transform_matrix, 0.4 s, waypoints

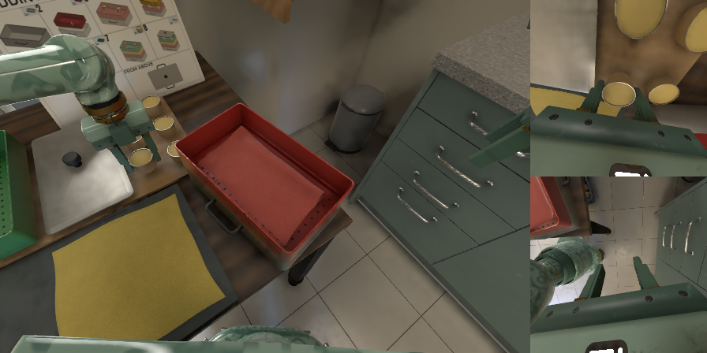R 414 -307 991, 12 13 -98, 71 -71 -1, 51. L 494 286 824, -16 -9 -98, 56 -83 -1, 49. Base. Head 2 57. Camera 185 2 1248, 55 2 -84, 4 -100 0
right matrix: 0.698 0.707 0.116 0.414 0.695 -0.707 0.128 -0.307 0.172 -0.008 -0.985 0.991; gripper: 0.051
left matrix: 0.813 0.560 -0.157 0.494 0.553 -0.828 -0.094 0.286 -0.183 -0.010 -0.983 0.824; gripper: 0.049
base: 0.000 0.000 0.000
head: 0.036 0.993

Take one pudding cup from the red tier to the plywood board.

right matrix: 0.701 0.705 0.107 0.414 0.695 -0.709 0.123 -0.307 0.162 -0.012 -0.987 0.991
left matrix: 0.813 0.562 -0.155 0.493 0.554 -0.827 -0.095 0.286 -0.181 -0.008 -0.983 0.803; gripper: 0.041
